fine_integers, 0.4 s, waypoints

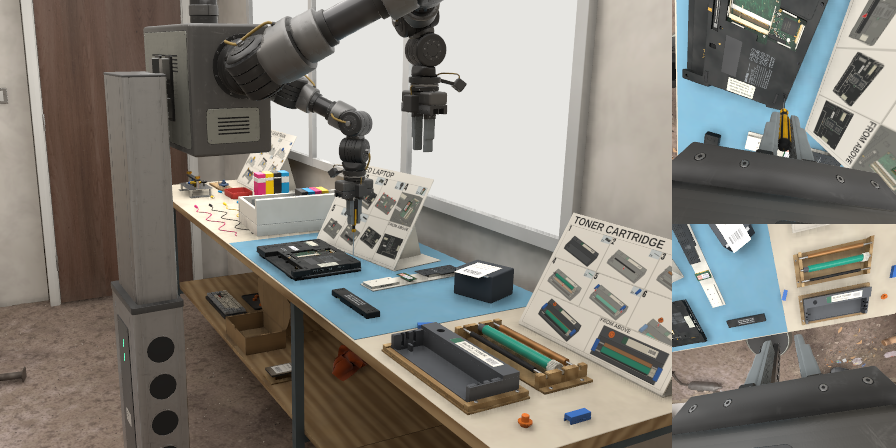R 449 -291 1242, 0 0 -100, -1 -100 0, 30. L 558 198 955, 0 0 -100, 100 10 0, 14. Base. Camera -498 -1609 1457, 47 85 -24, 88 -48 0
44857,-29082,124161,31407,-79,23,2990,55781,19834,95490,-21097,-23275,9,1357,0,0,0

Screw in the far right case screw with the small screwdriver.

44925,-29061,124155,31407,-79,16,2990,55476,19936,95273,-29502,-10840,1,0,0,3,-3
